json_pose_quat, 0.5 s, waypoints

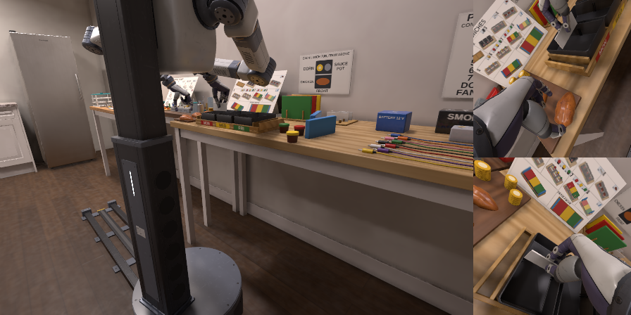R 465 154 954, -2 1 -100, 98 -19 -3, 0, tips 15 41 124, 24 52 126, 7 53 125, -10 43 56, -22 41 51. L 422 384 934, -1 1 -100, -73 68 1, 45, tips 15 -6 124, 15 -88 125, 6 -44 74, -10 -40 66, -21 -39 60. Base. Camera -542 -670 1069, 77 56 -30, 58 -82 -4
{"right": {"position": [0.465, 0.154, 0.954], "rotation": [0.013, -0.772, -0.636, 0.005], "gripper": 0.000, "thumb": [0.015, 0.041, 0.124], "index": [0.024, 0.052, 0.126], "middle": [0.007, 0.053, 0.125], "ring": [-0.010, 0.043, 0.056], "little": [-0.022, 0.041, 0.051]}, "left": {"position": [0.422, 0.384, 0.934], "rotation": [0.002, 0.398, -0.917, -0.004], "gripper": 0.045, "thumb": [0.015, -0.006, 0.124], "index": [0.015, -0.088, 0.125], "middle": [0.006, -0.044, 0.074], "ring": [-0.010, -0.040, 0.066], "little": [-0.021, -0.039, 0.060]}, "base": [0.000, 0.000, 0.000]}

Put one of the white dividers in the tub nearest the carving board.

{"right": {"position": [0.468, 0.153, 0.936], "rotation": [0.047, -0.774, -0.631, 0.032], "thumb": [0.023, 0.087, 0.092], "index": [0.016, 0.026, 0.112], "middle": [0.004, 0.033, 0.111], "little": [-0.021, 0.041, 0.052]}, "left": {"thumb": [0.015, -0.005, 0.124], "index": [0.015, -0.087, 0.125]}}
